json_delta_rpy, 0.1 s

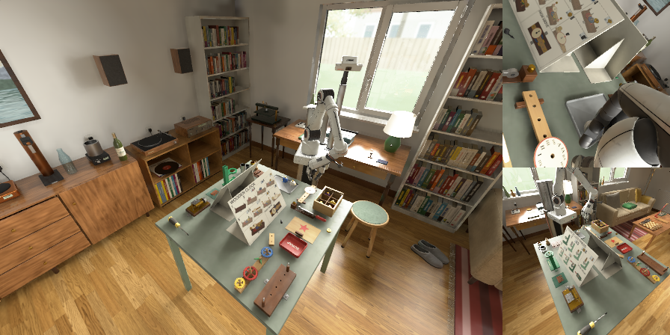R 455 104 132, -11 -5 -99, 32 -95 1, 4, tips 21 48 177, 22 85 178, 9 62 105, -14 57 94, -30 56 85. Base. Camera 1767 191 1064, -76 -34 -56, -40 92 -1

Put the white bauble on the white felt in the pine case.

{"arm": {"position": {"x": -4.1, "y": -21.1, "z": -0.9}, "rotation": {"roll": -0.6, "pitch": 1.8, "yaw": -1.1}}}
